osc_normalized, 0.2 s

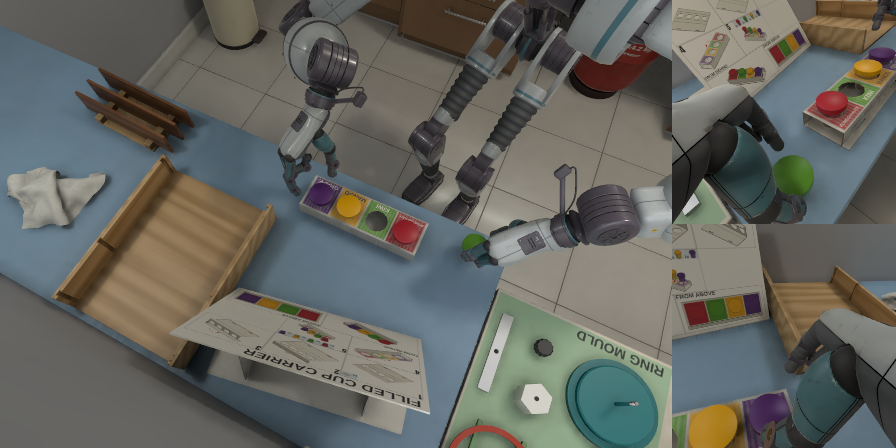R 655 -91 891, 10 38 -92, 96 -27 0, 46, tips 21 12 153, 21 103 155, 9 54 93. L 507 276 860, -7 -36 -93, -97 23 -1, 41, tips 22 -16 153, 21 -100 155, 9 -54 93. Camera 957 284 1735, -28 -29 -92, -69 72 -1

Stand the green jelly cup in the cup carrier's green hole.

[0.051, -0.216, 0.177, 0.000, 0.000, 0.000, 0.22, 0.000, 0.000, 0.000, 0.000, 0.000, 0.000, 0.000, 0.000, 0.000, -0.003, -0.020, -0.049, 0.000, 0.000, 0.000, 0.42, 0.001, -0.011, 0.000, 0.000, 0.020, 0.000, 0.000, 0.000, 0.000]
